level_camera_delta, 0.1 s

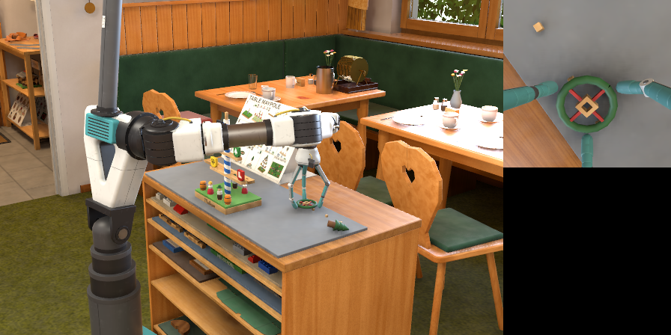R 188 841 2087, 0 100 0, -90 0 43, 81, tips 0 -47 199, 40 23 200, -41 24 199. Base. Camera 1628, 0 32 95, 100 0 0

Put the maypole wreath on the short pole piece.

R500500500500500500494t500505500i496497500m504497500 B500500500
